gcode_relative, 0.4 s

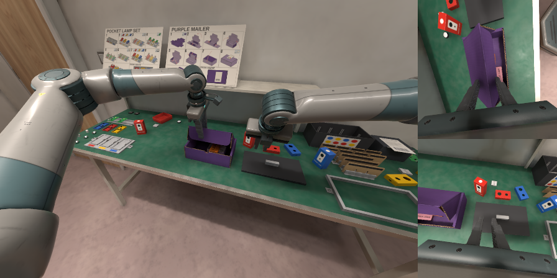R 621 -105 145, 53 -8 -84, -15 -99 0, 23. L 687 151 145, 28 -3 -96, -95 12 -29, 46. Base. Camera 141 17 492, 81 16 -57, 19 -98 0

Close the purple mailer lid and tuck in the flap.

T1 G91 G1 X10.2 Y-94.7 Z3.1 A-4.2 B6.1 C14.9 S23.1
T2 G91 G1 X-10.9 Y0.7 Z-19.6 A-0.7 B-7.8 C0.1 S44.3
